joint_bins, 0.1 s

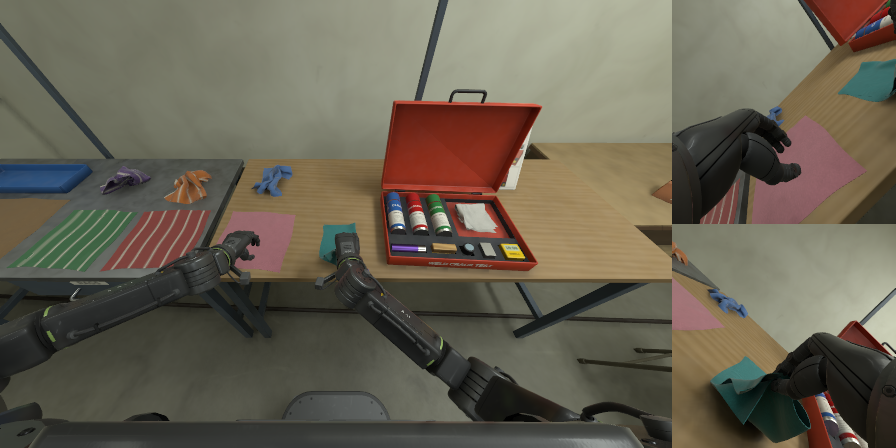R joints 14 14 -49 108 -33 -59 56, 518 -11 90, 53 5 -85, 84 8 53, 0, tips 12 31 105, 19 41 105, 3 40 106, -11 38 103, -23 63 91. L joints 31 67 -62 121 4 -44 71, 498 238 102, 34 -6 -94, -93 16 -34, 24, tips 13 -21 105, 18 -58 105, 3 -57 105, -10 -58 102, -23 -60 92. Torso joints 768. Base. Head 0 49. Camera 131 2 636, 66 0 -75, 0 -100 0

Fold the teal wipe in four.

137 126 130 123 143 120 122 0 128 128 128 128 128 128 128 128 128 128 128 128 128 128 128 128 128 128 128 128 128 128 78 128 128 128 128 128 128 128 128 128 128 128 128 128 128 128 128 128 128 128 128 128
